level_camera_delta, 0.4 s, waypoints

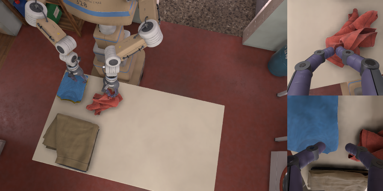R -390 1132 416, -5 98 -20, 97 0 -23, 33, tips 0 -25 146, 0 25 146. L -187 1092 316, -16 92 -35, -92 -1 40, 0, tips 0 9 146, 0 -8 147. Base. Camera 1263, 0 96 27, 100 0 0

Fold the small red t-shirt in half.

R500500500500500500499t500500500i500500500 L495500506t500483492i500523488 B504504500
